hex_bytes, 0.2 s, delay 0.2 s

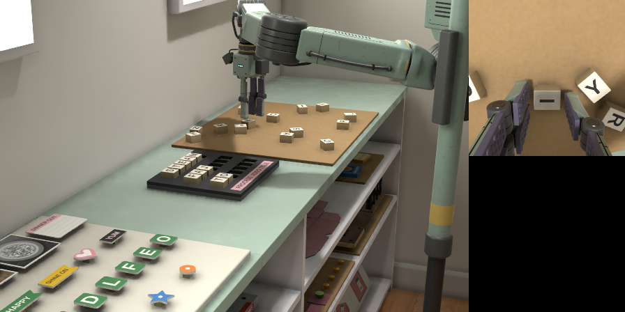R 42 491 1945, 0 100 0, -63 0 -77, 35. Base. Camera 547, 0 30 95, 100 0 0

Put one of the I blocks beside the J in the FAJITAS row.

80780A86A800800800B48800800800
